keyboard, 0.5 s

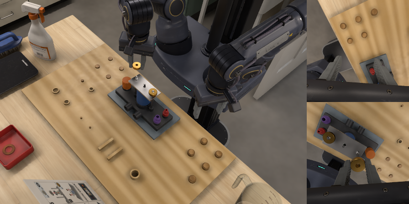R -5 789 730, 0 100 0, -98 0 19, 29. L 218 777 537, 0 100 0, -96 0 -27, 66. Base. Camera 1014, 5 81 59, 100 -6 0

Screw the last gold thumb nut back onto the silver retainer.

R> f32 q22 x29
